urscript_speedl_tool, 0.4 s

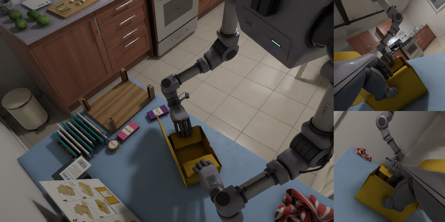R 42 900 594, 17 84 -51, 27 -54 -80, 32, tips 15 24 125, 23 71 126, 5 71 126, -13 70 122, -33 71 110. L 108 887 392, -20 82 54, 25 57 -78, 31, tips 15 -23 125, 22 -68 125, 5 -69 126, -13 -70 121, -33 -71 109. Base. Camera 963, -5 78 63, 100 6 0

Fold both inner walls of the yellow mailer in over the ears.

speedl(in_tool([0.001, -0.003, 0.002, 0.02, 0.01, 0.00]), a=5) # right
rq_move(210) # right
set_thumb([0.000, 0.000, 0.000]) # right
set_index([0.000, -0.002, -0.001]) # right
set_middle([0.000, -0.003, -0.002]) # right
set_ring([0.000, 0.000, 0.000]) # right
set_little([0.000, 0.000, 0.000]) # right
speedl(in_tool([-0.002, -0.004, -0.003, 0.00, 0.00, 0.00]), a=5) # left
rq_move(214) # left
set_thumb([0.000, 0.000, 0.000]) # left
set_index([0.000, 0.000, 0.000]) # left
set_middle([0.000, 0.000, 0.000]) # left
set_ring([0.000, 0.000, 0.000]) # left
set_little([0.000, 0.000, 0.000]) # left
set_base([0.000, 0.000, 0.000])
